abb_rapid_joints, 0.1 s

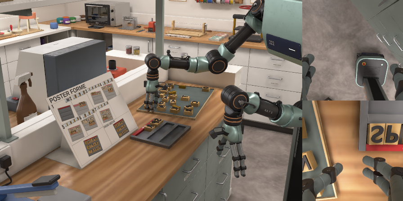R joints 30 17 67 16 -98 -54, 566 -371 65, 0 2 -100, 68 73 1, 34, tips 0 -26 145, 12 25 147, -12 25 147. L joints 17 8 97 9 -114 91, 497 282 107, 0 0 -100, 0 -100 0, 126, tips 0 75 145, 12 -74 147, -12 -74 147. Torso joints 846. Base. Camera 1085 1268 760, -28 -89 -36, -95 30 0
T_ROB_R: MoveAbsJ [30.2,16.9,67.1,15.7,-98.1,-53.6], vmax, fine, tool0;
T_ROB_R: g_MoveTo 33.7;
T_ROB_R: Set_thumb [0.0,-25.7,145.4];
T_ROB_R: Set_index [11.5,25.1,146.8];
T_ROB_R: Set_middle [-11.5,25.0,146.7];
T_ROB_L: MoveAbsJ [17.5,8.2,96.5,8.6,-113.9,91.0], vmax, fine, tool0;
T_ROB_L: g_MoveTo 126.1;
T_ROB_L: Set_thumb [0.0,75.1,145.4];
T_ROB_L: Set_index [11.5,-74.1,146.5];
T_ROB_L: Set_middle [-11.5,-74.1,146.5];
Set_torso [846.1];
Set_base [0.0,0.0,0.0];

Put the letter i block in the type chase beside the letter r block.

T_ROB_R: MoveAbsJ [27.1,24.3,68.3,22.1,-97.4,-57.5], vmax, fine, tool0;
T_ROB_R: g_MoveTo 33.6;
T_ROB_R: Set_thumb [0.0,-24.9,145.3];
T_ROB_R: Set_index [11.5,25.4,146.7];
T_ROB_R: Set_middle [-11.5,25.3,146.6];
T_ROB_L: MoveAbsJ [17.5,8.1,96.4,8.5,-113.8,91.0], vmax, fine, tool0;
